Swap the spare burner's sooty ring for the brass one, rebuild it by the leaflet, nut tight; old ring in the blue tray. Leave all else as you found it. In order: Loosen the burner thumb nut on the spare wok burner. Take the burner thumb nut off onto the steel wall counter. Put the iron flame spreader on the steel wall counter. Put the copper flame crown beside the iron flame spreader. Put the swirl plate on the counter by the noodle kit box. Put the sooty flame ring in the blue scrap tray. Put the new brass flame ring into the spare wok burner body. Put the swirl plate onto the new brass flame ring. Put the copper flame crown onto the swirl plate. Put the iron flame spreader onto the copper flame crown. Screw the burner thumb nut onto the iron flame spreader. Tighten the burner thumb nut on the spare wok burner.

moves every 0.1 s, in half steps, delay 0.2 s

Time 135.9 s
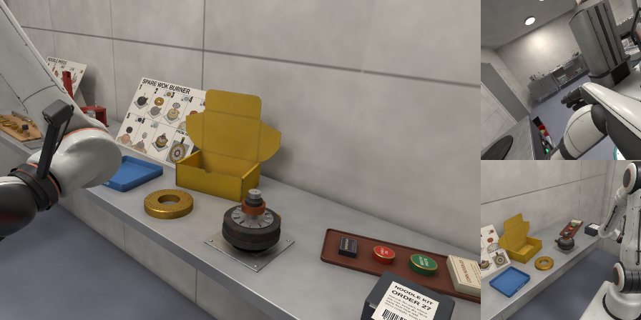C521 R428563300520541411404491474136t521485675i530648677m506649678r482650673l460647646e385462364

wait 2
Ri501500500m501500500r500485502l500497502
Ri503500500m502500500r501441491l502469509
Rm503500500r502418458l509424494
Ri502501500r503434425l510416453
Rr502473443l505453435
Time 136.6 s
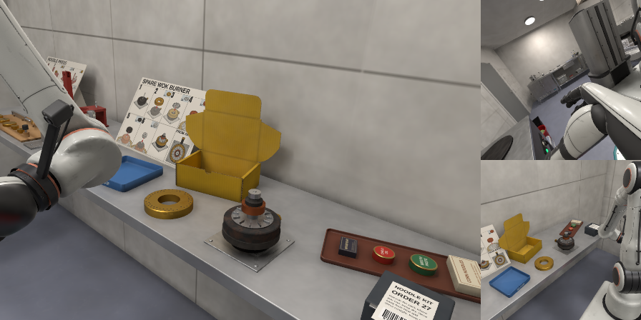C521 R428563300520541411404491474136t521485675i532648677m507649678r483603668l462622654e385462364

Rr501495474l502490452
Rr501500496l500501485
Rr501500497l501500497
Rr500500497l500500497
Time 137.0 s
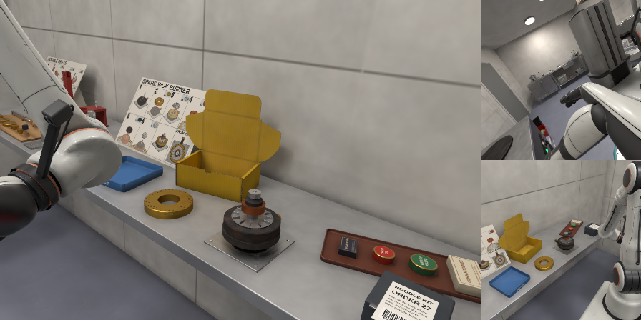C521 R428563300520541411404491474136t521484675i533648677m509649678r486556600l470555588e385462364

R503500499501500498500r500500497l501500497
R507502500500498496500r500500497l500500498
R512504500501496491500r500500497
R517504499502494489500
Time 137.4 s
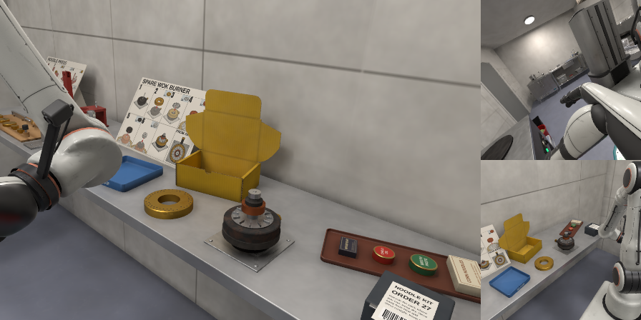C521 R429564300521541411404493474136t521484675i533648677m509649678r486557596l470555585e385462364

R523504497504492486500
R529506499505492484500r500501499
R533506499504490481500
R542506500506488478500
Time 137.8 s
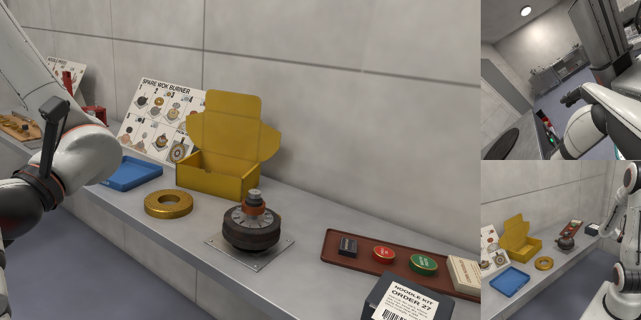C521 R433565299528540413405502470136t521484675i533648677m509649678r486556594l470555585e384461364

R548506501509486477500
R554506504510482476500
R560504508511480474500
R567502512512478472500
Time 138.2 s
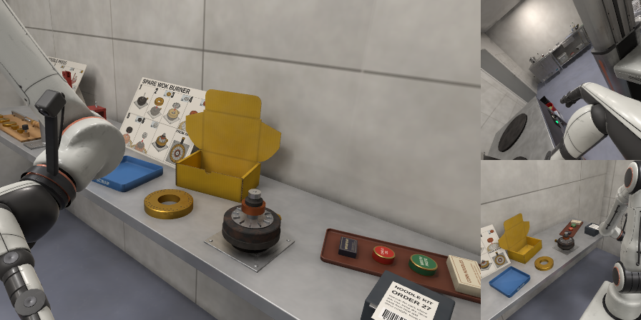C521 R444567299542538417409518462136t521484675i533648677m509649678r486557594l470555585e383461363

R572498515513476470500
R578496521516474470500
R581492528516472473500
R584488534518468474500
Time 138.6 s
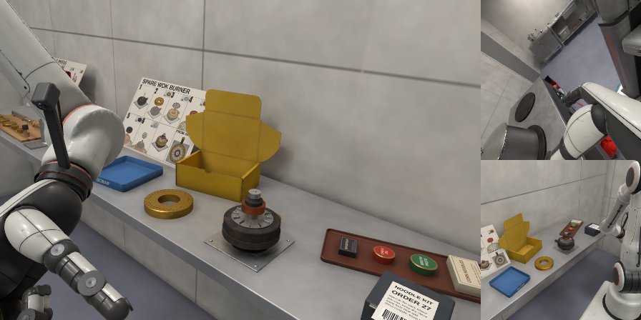C521 R461567302562532428422541452136t521484675i533648677m509649678r486557594l470555585e380460363

R585486541520466475500
R582484549519464476500
R581480560519462476500
R575476566519462479500
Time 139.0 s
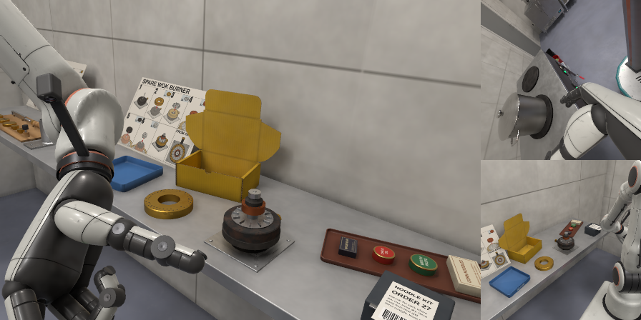C521 R481565311581526448444561444136t521484675i533648677m509649678r486557594l470555585e375459363

R571474573519460483500
R562474579520458486500
R554472586519456488500
R544472589520456491500
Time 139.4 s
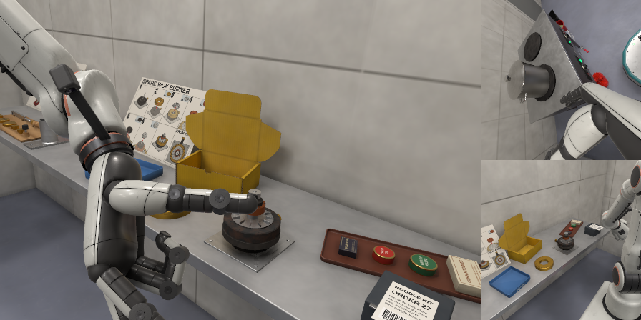C521 R498560327595518474470576442136t521484675i533648677m509649678r486557594l470555585e371458363

R536474589517458494500
R524476589516458496500
R514478590514458499500
R504480586513460501500
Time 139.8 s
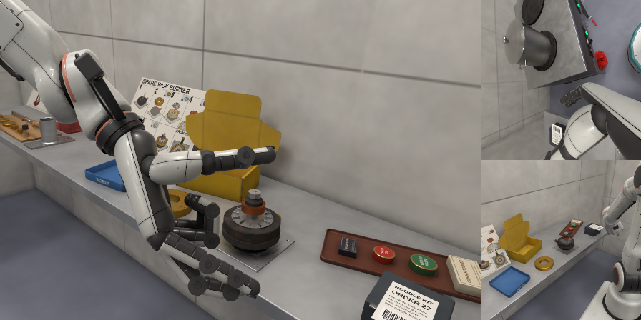C521 R508554350599512509494586449136t521484675i533648677m509649678r486557594l470555585e364457362

R496482581512462503500
R489486577509464505500
R483488571508466507500
R477490566508468507500
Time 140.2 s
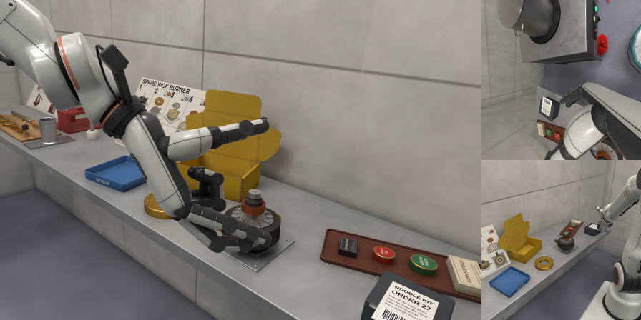C521 R508551367594512533504590456136t521484675i533648677m509649678r486557594l470555585e360457362

R472490558507470509500
R472494551506474510500
R472496544504476509500
R472498539502478508500
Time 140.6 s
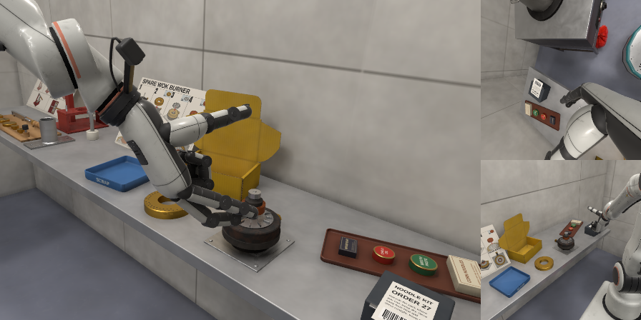C521 R503550381584515552507592462136t521484675i533648677m509649678r486557594l470555585e356457362

R472498532502482508500
R475498527502484508500
R479500520502486508500
R482500515501488505500
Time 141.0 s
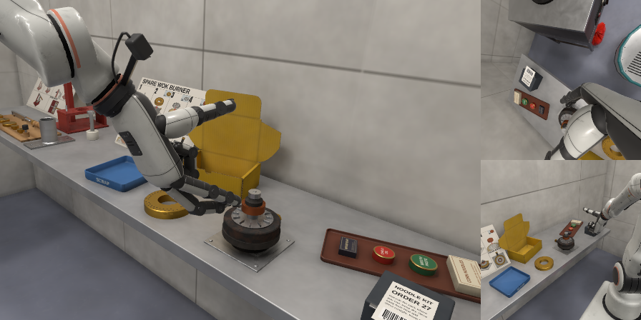C521 R496550390575519564506594465136t521484675i533648677m509649678r486557594l470555585e353457362

R486500512501492503500
R489500510501494503500
R494500506
hold
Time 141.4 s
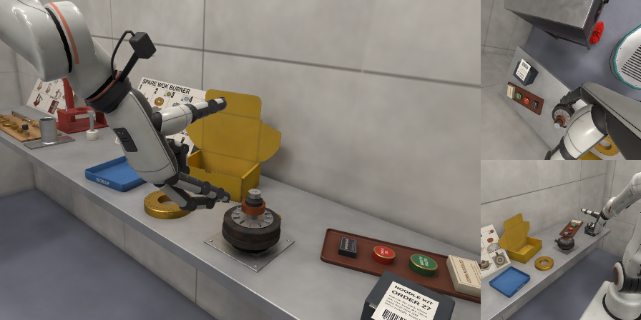C521 R492551393569521569504594467136t521484675i533648677m509649678r486557594l470555585e352457362

hold
R500498500499498502500i500499500
R504494505496492502500t500506502i500494501m500494500
R512488512492484505500t500511501i501489500m500488500
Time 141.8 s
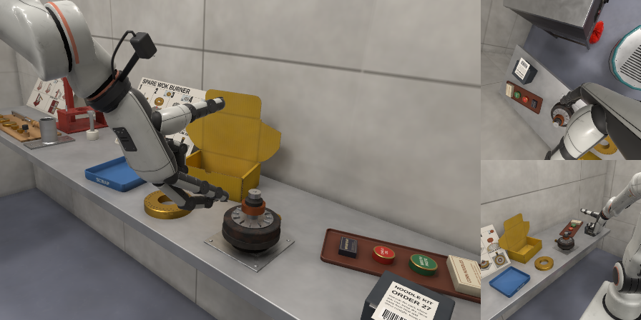C521 R492551394568522570504594467136t521484675i533647677m509649678r486557594l470555585e352457362

R522484522487472511500t500511501i501494499m500488500
R532482533480462518500t500511500i500496498m500488500
R538486541472456520500t500511500i500494499m500488500
R541492548466454522500t500511500i500490500m500488500
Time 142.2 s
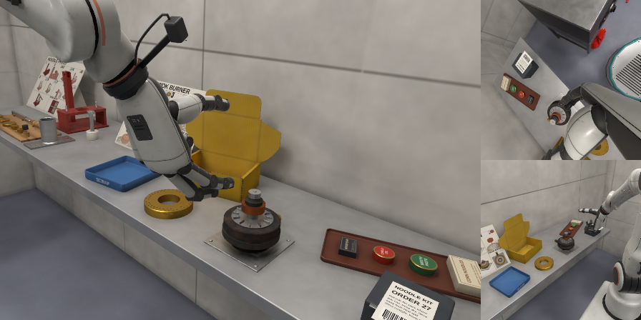C521 R494549397555531577504592460118t522496677i534635679m509636678r486557594l470555585e357457362

R543498553461458523500t500511500i500489500m500488500
R543506556457462521500t500511500i500489500m500488500
R541512560454466519500t500510500i500489500m500488500
R538520562452474518500t500509500i500489500m500488500
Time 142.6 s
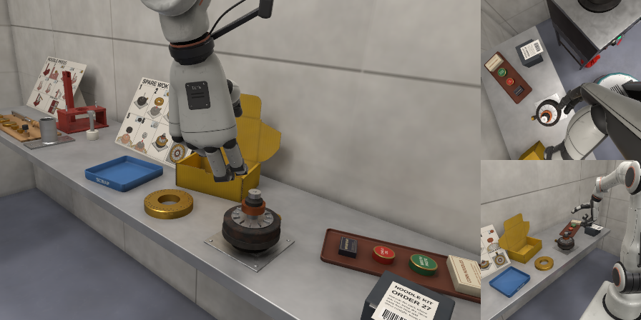C521 R501549407521560577505578438089t522511677i533623678m509620678r486557594l470555585e378460364

R533528562449482516500t500509500i500488500m500488500
R530534560446488512500t500509500i500488500m500495500
R526540555448494506500t500510500i500494500m500495500
R521544547450502503500t500503500i500499500m500499500
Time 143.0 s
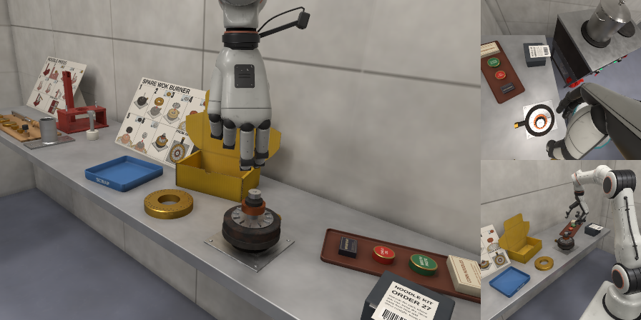C521 R509556419497589546509546412059t522525677i533605678m509604678r486557594l470555585e406474381

R514546539452508499500t500507499i500495499m500493499r500500499l500500498
R508548533454512496500t500501500i500497500m500498500r499500500l501500500
R503542523466512494500t500505499i500497499m500498499r499500500l501500500
R502534513480508495500t501518496i499492498m500492497r500500497l500501497
